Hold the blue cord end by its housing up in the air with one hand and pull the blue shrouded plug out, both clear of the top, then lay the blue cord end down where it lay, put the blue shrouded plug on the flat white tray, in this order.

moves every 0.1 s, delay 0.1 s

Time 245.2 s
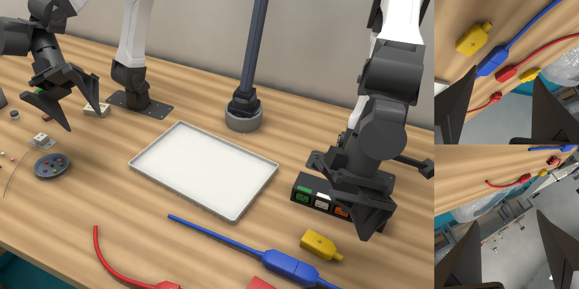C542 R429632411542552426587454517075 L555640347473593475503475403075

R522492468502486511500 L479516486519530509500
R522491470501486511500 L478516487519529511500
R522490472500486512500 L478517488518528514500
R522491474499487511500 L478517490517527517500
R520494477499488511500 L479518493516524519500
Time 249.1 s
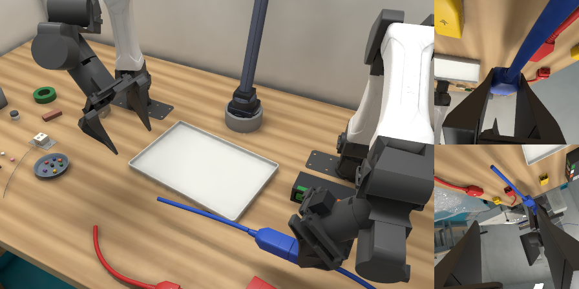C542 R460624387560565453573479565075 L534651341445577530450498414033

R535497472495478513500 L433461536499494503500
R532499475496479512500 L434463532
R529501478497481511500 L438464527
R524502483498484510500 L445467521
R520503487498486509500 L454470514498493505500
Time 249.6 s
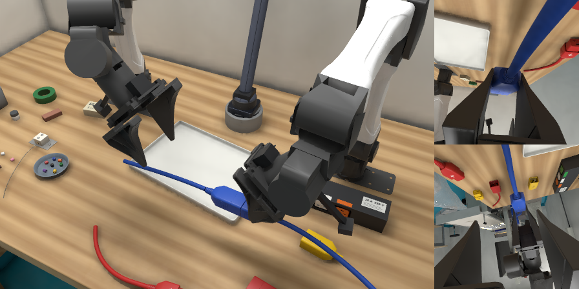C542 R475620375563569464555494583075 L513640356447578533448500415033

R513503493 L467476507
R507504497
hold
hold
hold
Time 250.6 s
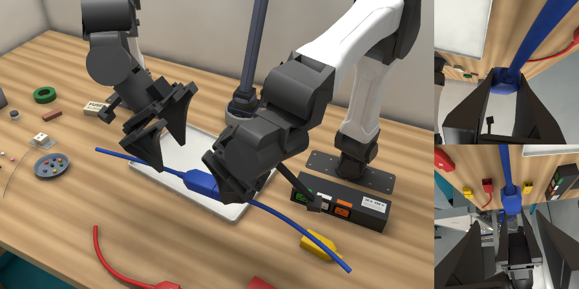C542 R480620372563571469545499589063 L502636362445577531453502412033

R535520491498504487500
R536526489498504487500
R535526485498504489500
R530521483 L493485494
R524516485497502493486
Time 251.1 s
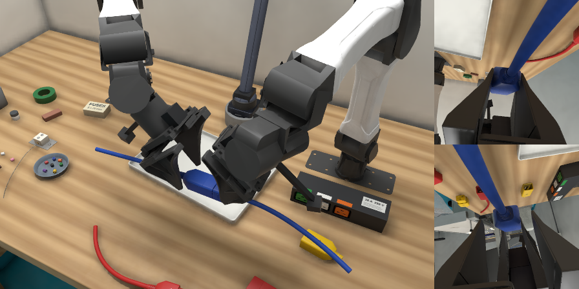C542 R487630371566568469548493587062 L502636362445577531453502412033

R518514488
R512514492
R509515496501500498500
R507514498
hold
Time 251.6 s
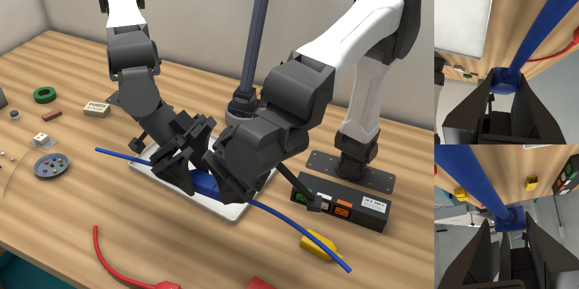C542 R492633367569563465550494587048 L502636362445577531453502412033

R506511500502499499460
R506511501502499499460
R505511500502499499460
R504511500502500500490
R504511500502500500490
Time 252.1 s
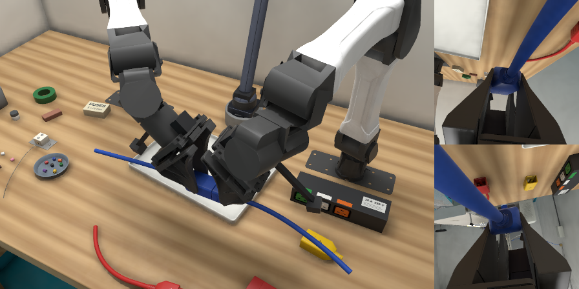C542 R493633368569563465549494587034 L502636361445578530453501412033

R504511500502500500490
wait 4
R490514509506506504500 L509494492495494498500
R476517517510512508500 L523502487494489492500
R463523526515518512500 L538508481492484486500
R450529536520521516500 L551512477491481480500
R440535545527518520500 L563513472491484474500
R427540550533514523500 L574515465491490467500
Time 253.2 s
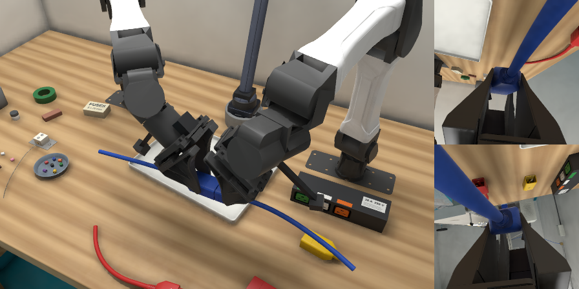C542 R492634368569563463551494586034 L504637361446579528455501410033

R422541552536510523500 L581515461492496463500
R419540555538507523500 L586515459492500461500
R419541556537512524500 L588517458489494461500
R422545561536519524500 L590520462486484462500
R424547566535526525500 L592521467484475462500
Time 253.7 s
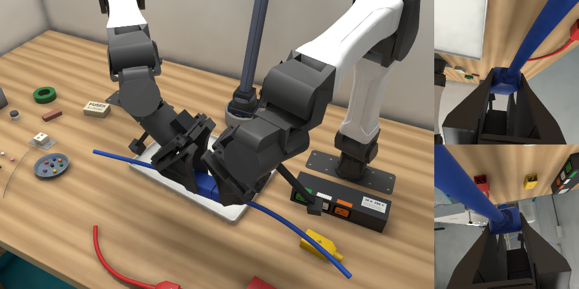C542 R490633367568564465549495587034 L504636359447579531451501413033

R424548567535530526500 L592521468484470463500
R422547567537526526500 L593518468486476461500
R419543563538518526500 L591514464487486460500
R416541558539512526500 L588512459488495460500
R416540556539508525500 L587512458489500460500
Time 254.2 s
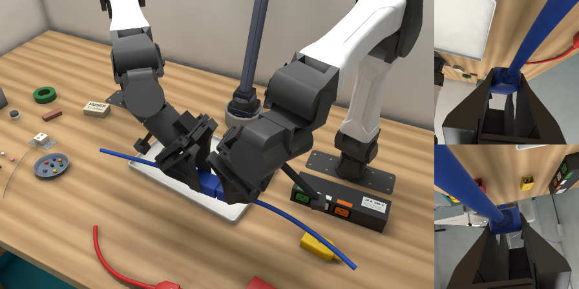C542 R492634369569564465551492586034 L506637361447579530456504410033

R418541556537513525500 L586514458487494461500
R421544559535521525500 L587519462484485462500
R424548564535527525500 L589521467484476463500
R424549565535531526500 L590521468483471463500
R422547565536526527500 L590518468485477462500
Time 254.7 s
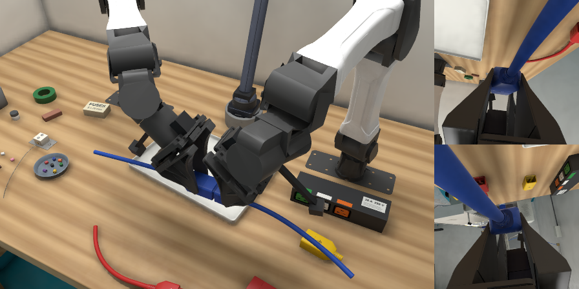C542 R490633367568564466549494587034 L505636359447579530452502412033

R437531549530515520500 L568507475491490471500
R472507524515502509500 L531499492498502484500
hold
L508498498
hold
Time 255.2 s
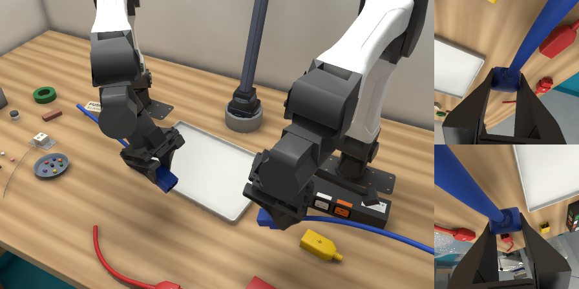C542 R471645383546586479567481572034 L527641352472595515468506405033

hold
R498501499502499500500
hold
R500499498500500500500 L502500496500501500500
R509496499496503499500 L505509492502503504500
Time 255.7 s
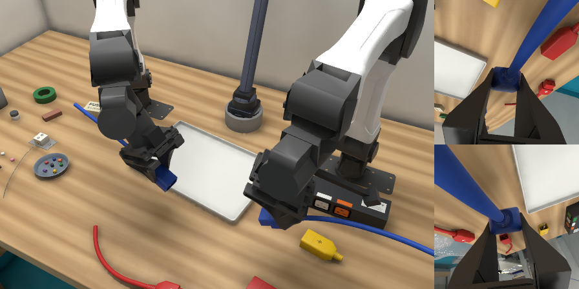C542 R471645384546587481566481572034 L527641352474595517467508406033

R520494501491507497500 L509519487503505510500
R531494505486511496500 L516528481506507516500
R540494509482515495500 L520538477508510522500
R546491509478518494500 L521543477509512526500
R547490503475521493500 L516544477509514529500
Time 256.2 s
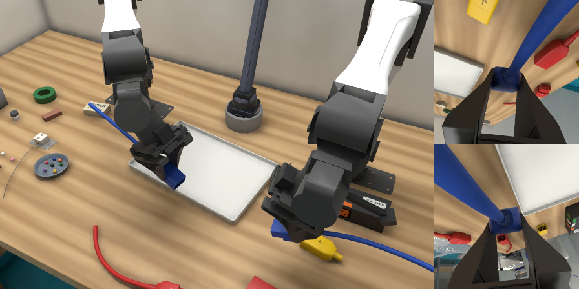C542 R477647389546585475570483570034 L534647348466592521465509407033

R544494497475523492500 L510546481506515529500
R541498494476524492500 L503547486504515527500
R537500492477524491500 L498546491
R534499490478522491500 L495543494500509516500
R528496488480520491500 L493536496
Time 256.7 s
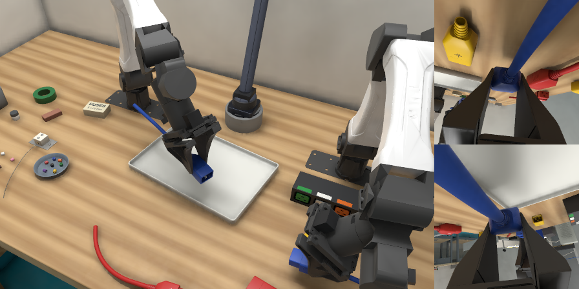C542 R491650395544577453580492560034 L540662343449579534454508412033

R523492487481517492500 L493528497
R516488486484514493500 L494520497
L495513497
hold
hold
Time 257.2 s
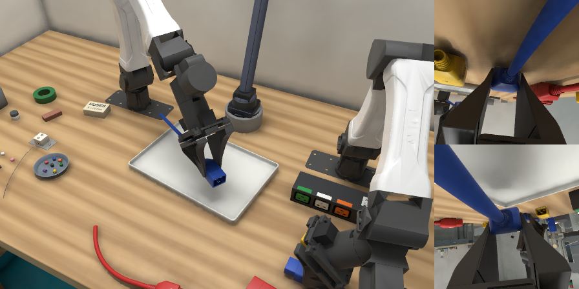C542 R498652394539568438587495550034 L538669342445576535450503413033

hold
hold
hold
R505497500498501497500 L499508500500501501522
R509503502499501497500 L500507499
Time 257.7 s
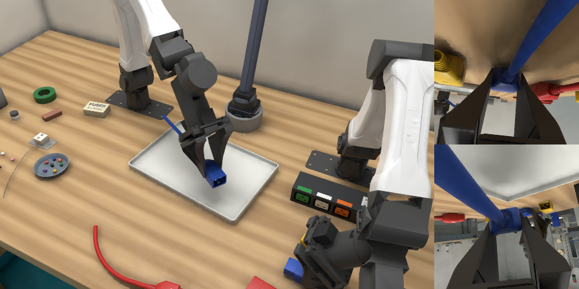C542 R498651392538566435588495547034 L538669342445576534450503413033

R513512505500502497500 L500503499
R515522507501502497500 L501496499
R515528506501503497500 L503482497499500501500
R512533504501503497500 L505465495498500501500
R508532501500504497500 L512448492496496500500
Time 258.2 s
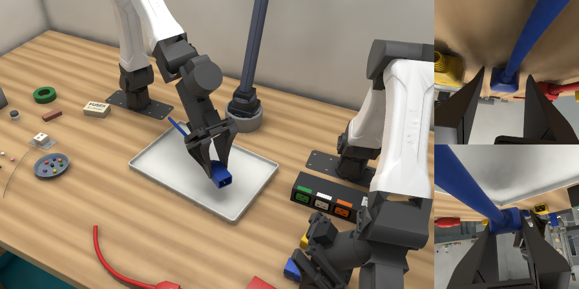C542 R501655394540566436588493548034 L538668342445576535450503414055

R506526499 L518434489493493499500
R506520496 L522429489490491499500
R507516495 L525433492490490498500
R506513495 L525445496492491498500
R505510495 L522458499495492497500
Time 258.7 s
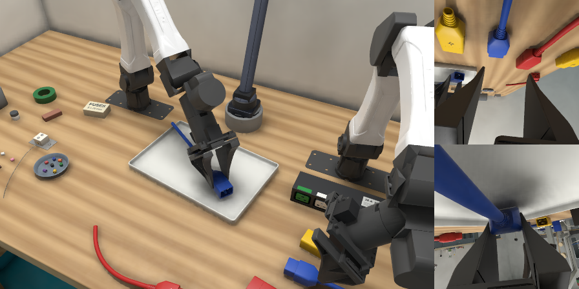C542 R502663395539566436589491546034 L543650337442578523456493411055

R504507496 L517472500
hold
hold
hold
R502505500500501499522
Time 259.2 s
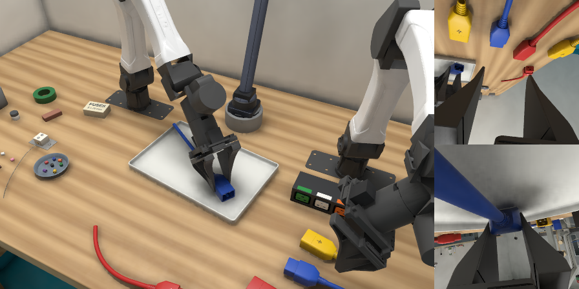C542 R503664394540565435589491545034 L547643337442579518460492409055

R501501501
R500486502
R498468505500501499500
R495450511
R493433518
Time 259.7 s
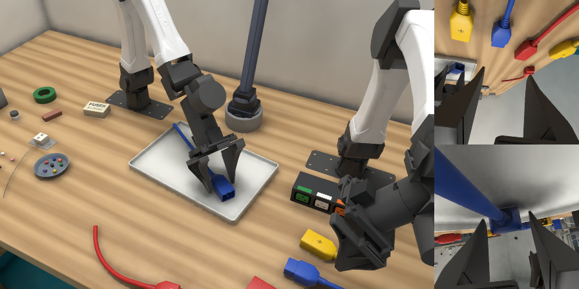C542 R503664394540565435589491545056 L547643337442579519460493409055

R493426521
R491432526
R487450529
R484467529
R486481523
